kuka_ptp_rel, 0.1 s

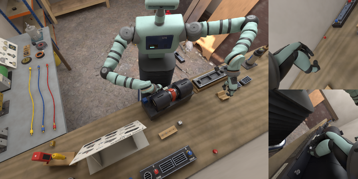R joints 67 42 -64 103 125 -76 -40, 381 -12 111, 2 9 -100, -55 83 6, 5, tips 13 30 104, 20 48 105, 5 48 105. L joints 76 103 -71 122 89 -66 77, 468 382 240, 0 0 -100, -99 -17 0, 9, tips 14 -24 91, 15 -55 91, 5 -37 62. Torso joints 258. Base. Camera 914 -108 992, -54 -8 -84, -2 100 -8

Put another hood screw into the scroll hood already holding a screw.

R: GRIP(4.8)
R: SET_thumb({thumb_x 0.0, thumb_y 2.0, thumb_z 0.2})
R: SET_index({index_x -1.0, index_y -0.1, index_z 0.0})
L: GRIP(9.2)
